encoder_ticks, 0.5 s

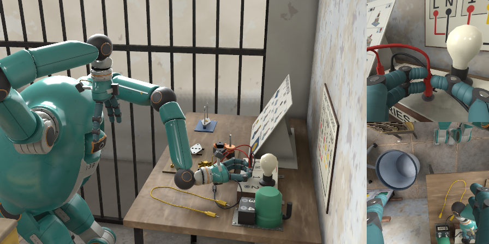R joints 28 135 40 121 -34 93 147, 296 -224 308, 0 0 -100, 0 100 0, 126, tips 0 -75 146, 12 74 147, -12 74 147. L joints 126 5 -134 64 -136 92 46, 702 33 82, 88 48 1, 48 -88 -5, 4, tips 0 12 130, 12 -8 131, -12 -10 131. Torso joints 383. Base. Camera 777 -1304 778, -21 91 -37, 98 22 -1
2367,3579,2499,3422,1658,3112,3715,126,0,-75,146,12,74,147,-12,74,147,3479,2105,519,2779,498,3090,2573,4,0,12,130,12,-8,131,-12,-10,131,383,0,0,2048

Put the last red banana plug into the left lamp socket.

2361,3582,2498,3417,1657,3110,3710,126,0,-75,146,12,74,147,-12,74,147,3445,2088,511,2740,492,3078,2572,0,0,-3,119,12,4,124,-12,4,123,382,0,0,2048
